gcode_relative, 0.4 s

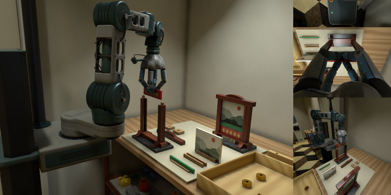R 399 -6 272, 0 0 -100, 71 71 0, 11, tips 0 -15 156, 15 0 156, 0 15 156, -15 0 156. Camera -208 -904 482, 53 82 -22, 84 -54 1

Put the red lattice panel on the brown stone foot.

G91 G1 X-0.2 Y-1.2 Z-8.1 A0.4 B-0.3 C0.0 S0.0
